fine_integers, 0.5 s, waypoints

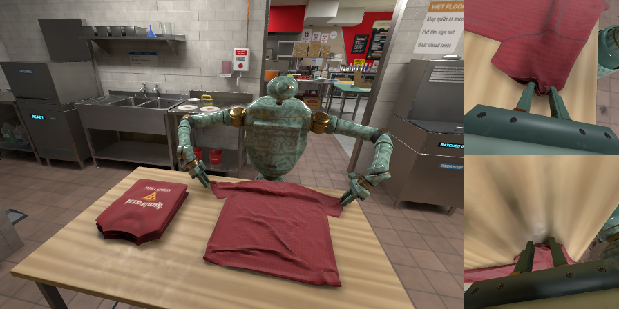R 439 -344 824, 0 53 -84, -100 -4 -2, 30. L 434 355 819, -1 -51 -86, -100 3 -1, 30. Base. Camera 1360 -25 1467, -88 -17 -43, -20 98 2
43923,-34377,82423,-19373,18584,5413,3025,43378,35511,81945,18883,-19466,5303,2992,0,0,0

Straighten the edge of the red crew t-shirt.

43964,-36312,85332,-19471,19170,4955,3025,43524,37170,85017,19397,-19529,4824,2992,-3,0,-1
